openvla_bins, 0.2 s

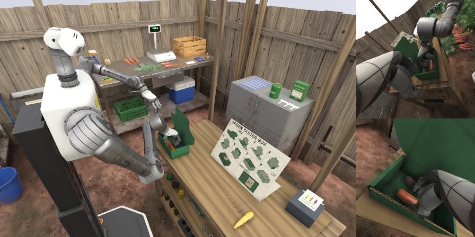R -52 170 1361, -9 84 53, 88 -17 43, 40, tips 14 25 134, 25 81 136, 7 81 136, -12 77 131. L -180 -52 1398, 14 87 48, -80 -19 57, 47, tips 13 -19 134, 25 -82 135, 6 -83 135, -12 -83 131. Base. Camera 1822, 0 -82 -57

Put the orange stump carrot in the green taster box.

129 109 116 129 130 126 104 128 128 128 128 127 128 128 126 128 129 129 128 129 128 129 128 128 128 116 128 128 128 128 128 128 128 128 128 128 128 128 128 128 128
